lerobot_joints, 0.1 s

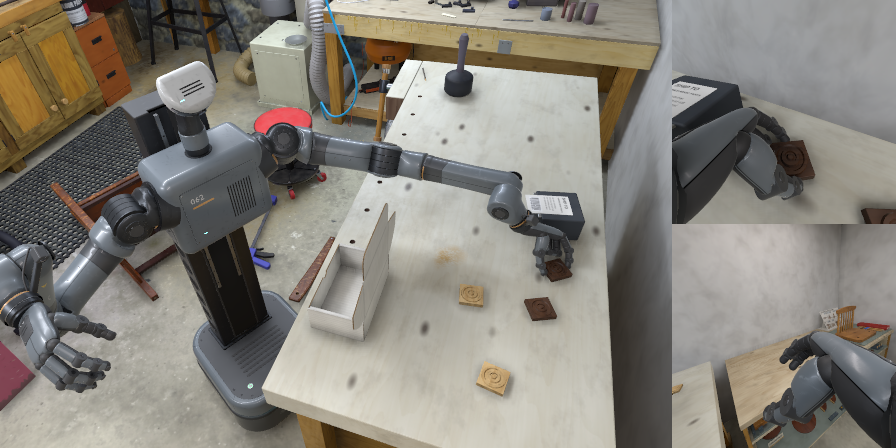R joints -2 55 54 134 83 -83 57, 444 -397 299, 45 60 -66, 88 -41 24, 66, tips 17 5 124, 27 88 125, 6 88 125, -16 89 121. L joints 50 58 -23 35 -129 45 -112, 759 577 13, 57 -24 -79, -30 -95 7, 35, tips 17 -10 123, 26 -79 125, 6 -45 64, -13 -42 57. Torso joints 572. Base. Camera 1050 -333 984, -58 43 -70, 64 76 -6
{"right_j1.pos": -1.9, "right_j2.pos": 55.1, "right_j3.pos": 54.5, "right_j4.pos": 134.0, "right_j5.pos": 82.8, "right_j6.pos": -83.0, "right_j7.pos": 56.9, "right_grip.pos": 69, "right_thumb_x.pos": 17.0, "right_thumb_y.pos": 5.4, "right_thumb_z.pos": 124.1, "right_index_x.pos": 27.3, "right_index_y.pos": 87.9, "right_index_z.pos": 125.0, "right_middle_x.pos": 5.6, "right_middle_y.pos": 88.5, "right_middle_z.pos": 124.7, "right_ring_x.pos": -16.3, "right_ring_y.pos": 88.9, "right_ring_z.pos": 121.1, "left_j1.pos": 50.3, "left_j2.pos": 58.4, "left_j3.pos": -23.2, "left_j4.pos": 34.8, "left_j5.pos": -129.4, "left_j6.pos": 44.7, "left_j7.pos": -111.9, "left_grip.pos": 37, "left_thumb_x.pos": 17.5, "left_thumb_y.pos": -10.0, "left_thumb_z.pos": 123.4, "left_index_x.pos": 26.5, "left_index_y.pos": -79.0, "left_index_z.pos": 124.9, "left_middle_x.pos": 5.6, "left_middle_y.pos": -44.9, "left_middle_z.pos": 63.9, "left_ring_x.pos": -13.4, "left_ring_y.pos": -41.7, "left_ring_z.pos": 57.1, "t1.pos": 571.8, "forward.pos": 0.0, "left.pos": 0.0, "turn_left.pos": 0.0}

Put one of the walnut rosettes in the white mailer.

{"right_j1.pos": -2.0, "right_j2.pos": 55.0, "right_j3.pos": 54.8, "right_j4.pos": 134.1, "right_j5.pos": 83.0, "right_j6.pos": -83.2, "right_j7.pos": 56.8, "right_grip.pos": 69, "right_thumb_x.pos": 17.0, "right_thumb_y.pos": 5.1, "right_thumb_z.pos": 124.0, "right_index_x.pos": 27.2, "right_index_y.pos": 88.1, "right_index_z.pos": 125.0, "right_middle_x.pos": 5.6, "right_middle_y.pos": 87.8, "right_middle_z.pos": 124.6, "right_ring_x.pos": -16.8, "right_ring_y.pos": 88.6, "right_ring_z.pos": 121.1, "left_j1.pos": 48.8, "left_j2.pos": 62.1, "left_j3.pos": -22.6, "left_j4.pos": 42.3, "left_j5.pos": -126.1, "left_j6.pos": 50.4, "left_j7.pos": -112.2, "left_grip.pos": 22, "left_thumb_x.pos": 17.8, "left_thumb_y.pos": -20.8, "left_thumb_z.pos": 122.8, "left_index_x.pos": 25.6, "left_index_y.pos": -69.1, "left_index_z.pos": 124.0, "left_middle_x.pos": 5.6, "left_middle_y.pos": -45.4, "left_middle_z.pos": 63.1, "left_ring_x.pos": -13.3, "left_ring_y.pos": -41.3, "left_ring_z.pos": 57.3, "t1.pos": 571.8, "forward.pos": 0.0, "left.pos": 0.0, "turn_left.pos": 0.0}
